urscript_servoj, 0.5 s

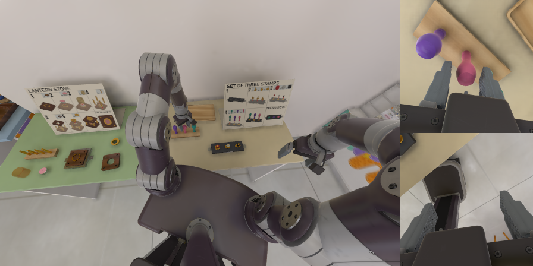R joints 19 -10 15 127 0 47 -20, 296 -271 276, 1 0 -100, 0 -100 0, 94. L joints 12 27 28 105 0 19 44, 399 262 81, 0 0 -100, 83 -55 0, 43. Torso joints 783. Base. Camera 5 22 782, 47 17 -87, 33 -94 0
servoj([0.3398, -0.1722, 0.2692, 2.2165, 0.0025, 0.8145, -0.3418]) # right
rq_move(0) # right
servoj([0.2152, 0.4751, 0.4902, 1.8401, 0.0078, 0.3323, 0.7644]) # left
rq_move(139) # left
set_torso([0.783])
set_base([0.000, 0.000, 0.0000])

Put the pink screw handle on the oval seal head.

servoj([0.3392, -0.1718, 0.2692, 2.2161, 0.0021, 0.8148, -0.3410]) # right
servoj([0.2169, 0.4956, 0.4993, 1.8283, 0.0088, 0.3133, 0.7617]) # left
rq_move(199) # left
set_base([0.000, 0.000, 0.0003])
